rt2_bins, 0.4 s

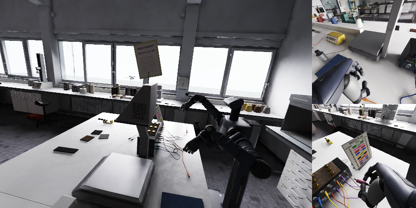R 522 -148 352, 44 37 -82, 39 -90 -20, 2, tips 19 34 106, 19 57 108, 7 44 64, -10 43 56, -22 42 51. L 457 362 222, 30 -37 -88, -63 -77 10, 7, tips 17 -31 106, 18 -63 108, 6 -43 74, -10 -40 66, -22 -39 60. Base. Camera 545 1231 761, 18 -95 -25, -98 -20 7

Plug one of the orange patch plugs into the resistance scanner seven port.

0 129 128 128 128 128 128 255 128 128 128 128 128 128 128 128 128 128 128 128 128 128 128 128 128 128 128 128 128 236 128 128 128 128 128 128 128 128 128 128 128 128 128 128 128 128 128 128
